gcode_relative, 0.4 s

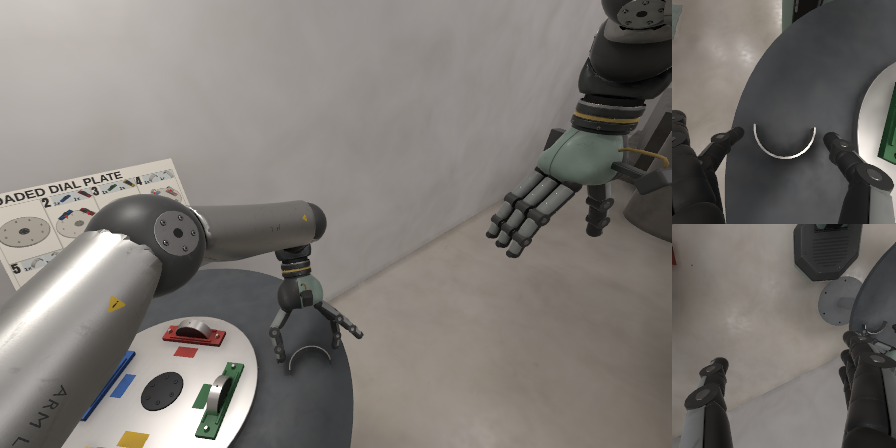R 432 -383 342, -1 0 -100, 0 100 0, 126, tips 0 -75 145, 23 74 147, 0 74 147, -23 74 147. L 513 -27 47, -57 -5 -82, -8 100 -1, 92, tips 0 56 145, 23 -102 129, 0 -54 147, -23 -102 129. Base. Camera 143 -18 584, 82 -15 -55, -18 -98 0

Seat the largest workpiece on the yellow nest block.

T2 G91 G1 X-6.1 Y-0.1 Z-19.7 A0.1 B0.1 C0.5 S92.7
